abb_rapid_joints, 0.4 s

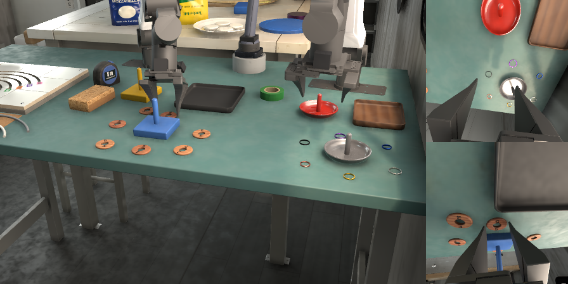R joints 36 22 104 30 97 15, 399 -65 894, 40 14 -91, -33 94 0, 46. L joints 0 26 77 79 88 2, 397 293 983, -3 -4 -100, -5 100 -4, 75. Camera 1268 434 1323, -81 -36 -46, -39 92 -3
T_ROB_R: MoveAbsJ [35.9,21.9,104.1,30.0,96.8,15.0], vmax, fine, tool0;
T_ROB_R: g_MoveTo 46.0;
T_ROB_L: MoveAbsJ [-0.2,25.8,77.2,78.6,87.9,2.5], vmax, fine, tool0;
T_ROB_L: g_MoveTo 75.0;

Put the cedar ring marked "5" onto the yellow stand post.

T_ROB_R: MoveAbsJ [35.9,21.9,104.1,29.9,96.9,15.0], vmax, fine, tool0;
T_ROB_R: g_MoveTo 38.2;
